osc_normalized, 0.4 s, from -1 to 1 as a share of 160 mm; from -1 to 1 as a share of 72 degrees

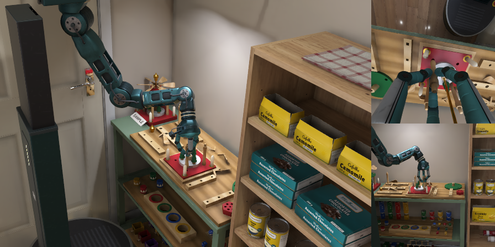R 409 -309 132, 0 0 -100, 29 96 0, 8, tips 0 -11 151, 11 6 152, -11 7 152. Base. Camera -426 -1694 1193, 44 75 -50, 87 -49 4

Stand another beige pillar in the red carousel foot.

[-0.001, -0.005, -0.039, 0.013, -0.008, 0.000, 1.00, 0.000, 0.000, 0.000, 0.000, 0.000, 0.000, 0.000, 0.000, 0.000, 0.000, 0.000, 0.000]
